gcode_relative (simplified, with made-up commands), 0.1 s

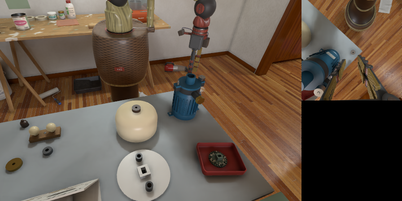R 406 385 156, 0 0 -100, -88 48 0, 42. Base. Camera 1147 142 583, -76 5 -64, 4 100 3

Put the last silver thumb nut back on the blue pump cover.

G91 G1 X-3.1 Y-0.4 Z-21.1 A0.1 B0.1 C6.4 S42.1
